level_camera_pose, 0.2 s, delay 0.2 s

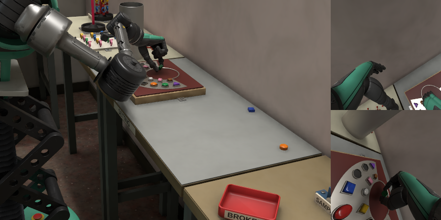R -9 508 1443, 43 90 -7, 51 -18 84, 7, tips 16 31 124, 16 62 125, 7 44 69, -10 41 61, -22 40 55. L 19 192 1538, 0 100 0, -92 0 -39, 96, tips 15 12 123, 21 -106 124, 4 -106 125, -13 -107 122, -28 -104 102. Base. Camera 563, 1 42 91, 100 -3 0
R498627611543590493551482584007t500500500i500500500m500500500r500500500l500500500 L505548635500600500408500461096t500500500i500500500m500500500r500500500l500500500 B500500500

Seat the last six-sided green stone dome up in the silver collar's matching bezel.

R498628611561577484537490593000t500504499i501497500l500500501 L505548634
